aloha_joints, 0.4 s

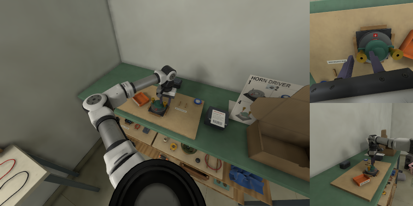R joints -46 86 89 100 94 92 140, 752 -39 881, 0 1 -100, 25 97 1, 42. Torso joints 642. Base. Camera 249 4 1432, 67 3 -74, 5 -100 0
[-0.799, 1.497, 1.555, 1.754, 1.641, 1.609, 2.444, 0.38, 0.642, 0.000, 0.000, 0.000]

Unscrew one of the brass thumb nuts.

[-0.799, 1.497, 1.555, 1.754, 1.641, 1.609, 2.444, 0.16, 0.642, 0.000, 0.000, 0.000]
